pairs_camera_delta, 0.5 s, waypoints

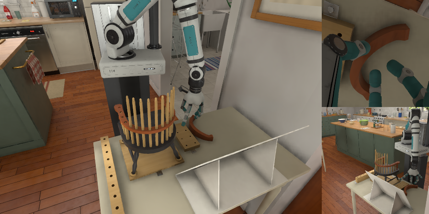R 172 40 962, 0 82 57, 98 13 -18, 34, tips 0 -25 147, 113 -37 129, 14 20 147, -15 20 147, -113 -37 129. Base. Camera 662, 0 -82 -58

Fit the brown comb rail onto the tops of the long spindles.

position x=+0 y=+39 z=+28 rotation rx=+0.0 ry=-0.1 rz=+0.1 grip=-9 thumb thumb_x=+0 thumb_y=+6 thumb_z=+0 index index_x=+0 index_y=+0 index_z=+0 middle middle_x=-2 middle_y=-4 middle_z=+0 ring ring_x=+3 ring_y=-4 ring_z=+0 little little_x=+0 little_y=+0 little_z=+0
